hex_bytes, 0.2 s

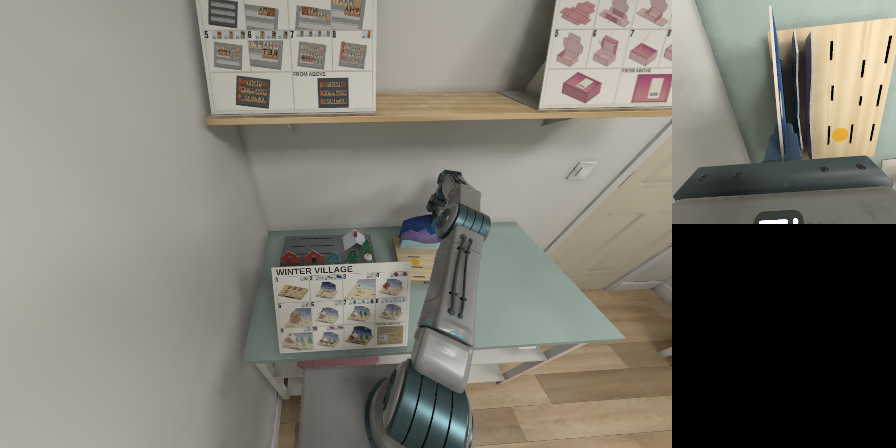R 423 672 723, 0 100 2, -4 2 -100, 2. Base. Head -3 43. Camera 810, 0 68 73, 100 0 0

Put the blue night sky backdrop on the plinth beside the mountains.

8027FF83F800800800FF2800800800800800
